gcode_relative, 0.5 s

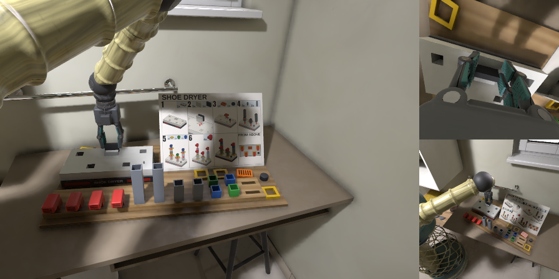R 756 30 109, 1 1 -100, 47 -88 -1, 49. Camera 72 -561 633, 83 24 -51, 32 -95 6

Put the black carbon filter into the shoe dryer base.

G91 G1 X-0.5 Y1.1 Z-10.2 A0.0 B0.0 C0.0 S43.1
